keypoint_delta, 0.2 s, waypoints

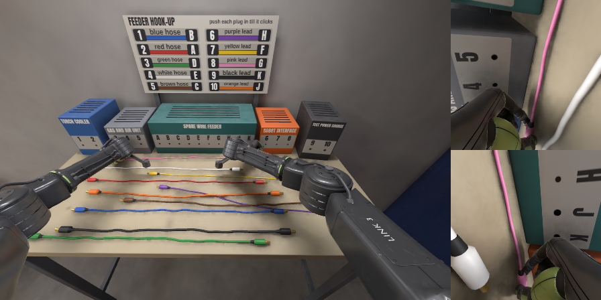R 155 503 564, 71 70 1, -1 -1 100, 5, tips 14 33 125, 15 63 125, 6 43 74, -10 40 66, -21 39 60. L -484 502 563, -71 70 0, 1 1 -100, 5, tips 15 -32 124, 15 -62 126, 6 -44 74, -10 -40 66, -22 -39 60. Base. Camera 515, 0 62 79, 100 0 0

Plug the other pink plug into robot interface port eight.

R499496500499500505499500495t501505500i501495500m500500501r500500500l500500500 L501496499500500504500500493t500499500i501505499m500500500r500500500l500500500 B500500500
